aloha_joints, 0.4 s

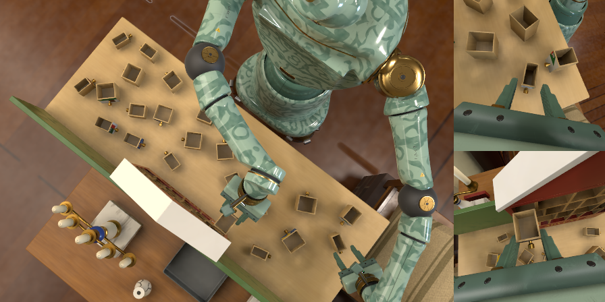R joints 118 -14 -99 58 105 -93 103, 611 128 263, 56 0 -83, 0 -100 0, 41. L joints 83 53 -75 39 157 -135 -83, 500 479 77, -28 -49 -83, -87 49 1, 46. Torso joints 255. Base. Camera 569 84 1335, -8 -6 -100, -62 79 0
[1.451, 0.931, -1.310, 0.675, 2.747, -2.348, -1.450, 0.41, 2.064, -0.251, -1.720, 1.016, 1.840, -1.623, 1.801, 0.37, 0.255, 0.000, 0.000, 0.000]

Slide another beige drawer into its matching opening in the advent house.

[1.394, 0.917, -1.288, 0.669, 2.689, -2.278, -1.511, 0.41, 2.027, -0.301, -1.701, 0.843, 1.815, -1.600, 1.672, 0.28, 0.255, 0.000, 0.000, 0.000]
